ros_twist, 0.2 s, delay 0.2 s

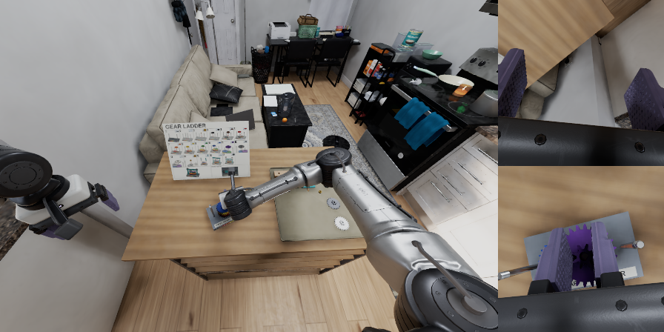R 544 -219 149, 67 -23 -70, -33 -95 0, 21. L 585 137 375, 0 0 -100, 0 100 0, 94. Base. Head -40 50. Camera 219 -49 751, 49 -41 -77, -64 -77 0

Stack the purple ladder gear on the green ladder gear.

right_twist: {linear: {x: 0.000, y: 0.000, z: 0.000}, angular: {x: 0.00, y: 0.00, z: 0.00}}
right_gripper: {position: 0.000}
left_twist: {linear: {x: 0.000, y: 0.000, z: 0.000}, angular: {x: 0.00, y: 0.00, z: 0.00}}
left_gripper: {position: 0.094}
cmd_vel: {linear: {x: 0.000, y: 0.000}, angular: {z: 0.00}}
head: {pan: 0.00, tilt: 0.00}
